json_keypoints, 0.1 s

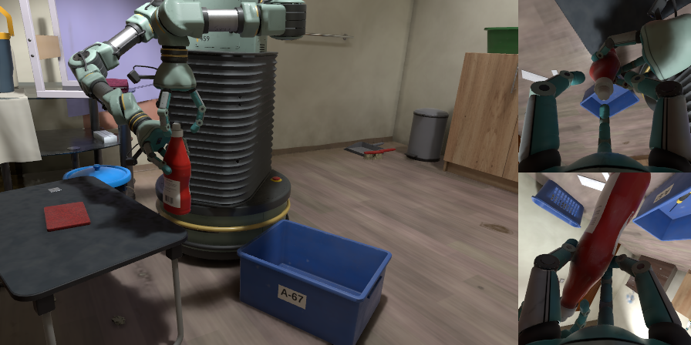R 552 75 488, 30 83 -47, -94 34 0, 31, tips 0 -52 153, 6 8 145, -5 7 144. L 576 75 584, 0 0 -100, -50 -87 0, 66, tips 0 41 147, 35 -20 147, -35 -20 147. Camera 1393 482 775, -92 -22 -31, -25 97 4
{"right": {"points": [515.8, -24.4, 544.2, 576.1, 66.6, 488.1, 528.1, 84.0, 488.1], "thumb": [0.0, -51.8, 152.7], "index": [6.0, 7.7, 144.6], "middle": [-5.3, 7.2, 144.2]}, "left": {"points": [576.0, 75.7, 704.5, 554.0, 38.2, 584.7, 597.0, 112.6, 584.3], "thumb": [0.0, 41.1, 146.6], "index": [35.5, -20.4, 146.6], "middle": [-35.4, -20.5, 146.6]}}

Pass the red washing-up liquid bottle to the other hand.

{"right": {"points": [515.7, -24.8, 545.1, 569.1, 68.8, 489.3, 535.3, 81.1, 489.1], "thumb": [0.0, -17.1, 147.6], "index": [-6.3, -6.9, 134.7], "middle": [3.9, -11.7, 133.1]}, "left": {"points": [575.4, 75.8, 698.0, 553.5, 38.1, 578.2, 596.7, 113.0, 577.9], "thumb": [0.0, 41.0, 146.6], "index": [35.8, -20.5, 147.0], "middle": [-35.8, -20.5, 147.0]}}
